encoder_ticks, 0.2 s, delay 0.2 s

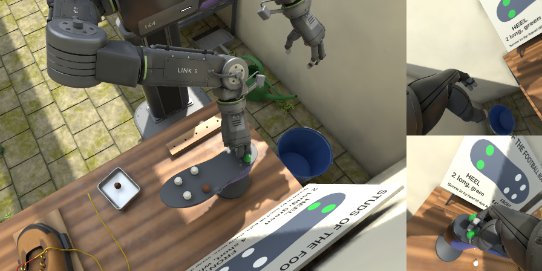R joints 115 15 -121 102 71 -71 110, 540 -33 196, 0 1 -100, 95 -32 0, 8, tips 4 29 103, 20 46 103, 4 51 105, -9 36 47, -18 35 43. L joints 139 53 -127 133 75 -76 96, 449 207 286, 1 0 -100, -95 -32 0, 53, tips 13 -7 104, 20 -72 106, 5 -72 105, -8 -34 55, -18 -33 50. Torso joints 701. Base. Camera 762 -245 864, -39 20 -90, 51 86 -4
3353,2219,675,3212,2860,1237,3303,8,4,29,103,20,46,103,4,51,105,-9,36,47,-18,35,43,3635,2648,598,3560,2907,1184,3143,53,13,-7,104,20,-72,106,5,-72,105,-8,-34,55,-18,-33,50,701,0,0,2048

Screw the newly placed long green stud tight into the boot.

3388,2120,623,3126,3001,1170,3459,0,23,57,89,18,38,100,4,35,97,-9,35,47,-17,34,43,3637,2650,599,3564,2907,1183,3145,53,13,-7,104,20,-72,106,5,-72,105,-8,-35,55,-18,-32,49,701,0,0,2048
